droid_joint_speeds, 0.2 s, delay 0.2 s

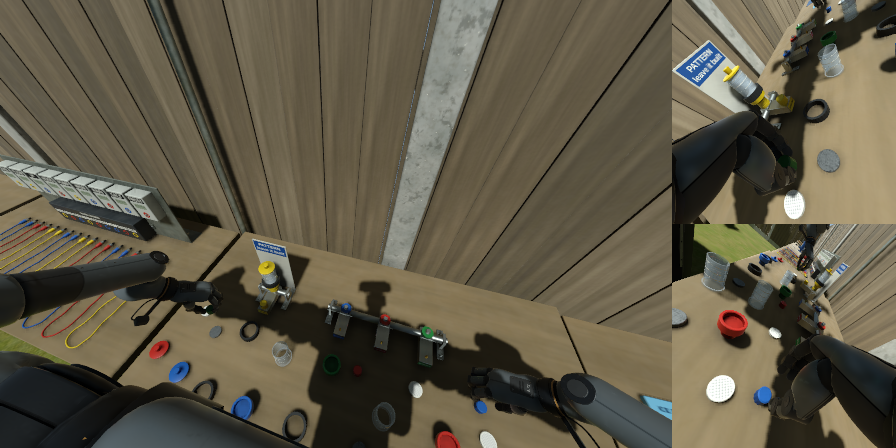R joints 1 82 -43 114 106 -35 -75, 344 -311 64, 0 0 -100, 20 98 0, 37, tips 17 20 124, 26 73 125, 6 74 124, -15 74 121. L joints -12 89 -30 87 143 -39 -96, 339 517 75, 0 2 -100, -64 77 1, 16, tips 16 -30 123, 25 -61 125, 6 -64 126, -13 -55 121. Torso joints 833. Base. Camera 130 24 773, 70 21 -68, 29 -96 0

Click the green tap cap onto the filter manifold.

[0.00, 0.01, 0.00, 0.01, 0.00, 0.00, 0.01, 0.61, 0.000, 0.000, 0.000, 0.000, 0.000, 0.000, 0.000, 0.000, 0.000, 0.000, 0.000, 0.000, 0.40, 0.22, -0.48, 0.79, -0.56, 0.51, 0.70, 0.99, -0.002, 0.006, 0.006, 0.000, -0.005, 0.005, 0.000, 0.000, 0.000, 0.000, 0.000, 0.000, -0.004, 0.000, 0.000, 0.00]
